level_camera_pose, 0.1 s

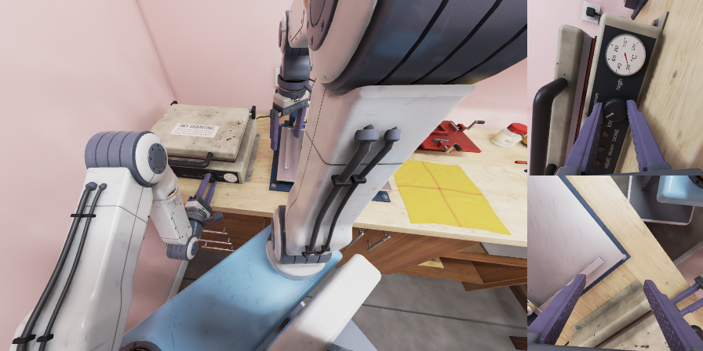R 65 328 406, 0 100 0, -79 0 -61, 80. L -194 510 397, 12 4 99, 32 95 -7, 32. Camera 1463, 0 77 64, 100 0 0
R516582352500600500421500439080 L452628349512504599532595493032

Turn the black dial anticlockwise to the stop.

L452628349513504599573567488028
